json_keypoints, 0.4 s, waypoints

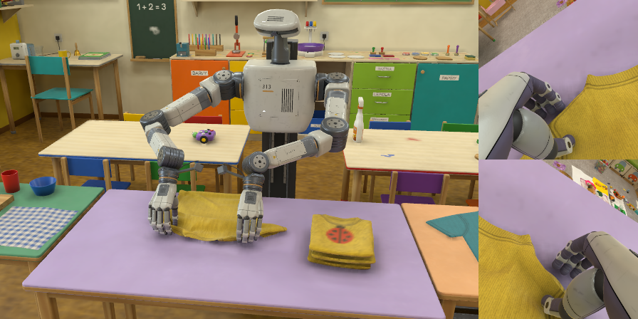R 683 -302 16, 2 10 -99, 99 -14 1, 38, tips 15 20 124, 21 73 125, 4 73 125, -13 74 121, -28 75 109. L 702 -74 16, 0 -11 -99, -100 -5 0, 36, tips 15 -21 124, 21 -71 125, 4 -73 125, -13 -74 121, -28 -76 109. Camera 1933 89 752, -92 -13 -37, -13 99 -1
{"right": {"points": [680.6, -314.4, 135.3, 654.6, -297.9, 15.8, 712.0, -305.9, 16.2], "thumb": [15.0, 20.0, 124.3], "index": [21.0, 73.4, 125.1], "middle": [3.9, 72.7, 125.5], "ring": [-12.6, 73.9, 121.3], "little": [-28.0, 75.3, 109.3]}, "left": {"points": [701.8, -61.0, 135.6, 674.3, -75.6, 16.4, 730.4, -72.6, 16.3], "thumb": [15.2, -20.9, 124.2], "index": [20.9, -71.0, 125.4], "middle": [4.1, -73.3, 124.9], "ring": [-12.6, -74.2, 121.3], "little": [-27.8, -76.0, 109.4]}}

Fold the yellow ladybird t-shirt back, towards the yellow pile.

{"right": {"points": [680.5, -314.6, 133.0, 660.3, -298.8, 13.6, 705.6, -305.1, 13.9], "thumb": [15.2, 25.1, 124.3], "index": [21.0, 67.0, 125.1], "middle": [3.9, 64.7, 125.4], "ring": [-12.6, 66.7, 121.3], "little": [-27.6, 67.4, 109.3]}, "left": {"points": [701.2, -61.9, 135.2, 681.8, -75.2, 15.6, 723.8, -73.3, 16.0], "thumb": [15.2, -28.4, 124.5], "index": [20.9, -62.8, 125.4], "middle": [4.1, -66.0, 125.4], "ring": [-12.6, -67.4, 121.2], "little": [-27.9, -68.2, 109.4]}}
